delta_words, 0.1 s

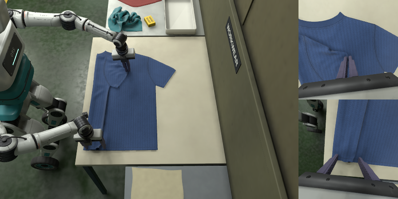R -281 1289 499, 6 100 0, 100 -6 1, 82. L -133 1282 1002, 10 99 0, 99 -10 2, 7. Base. Camera 1310, 0 85 52, 100 0 0

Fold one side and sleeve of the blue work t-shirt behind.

R up 5 L right 2 up 1 tipaway 0 open 8 B500500500
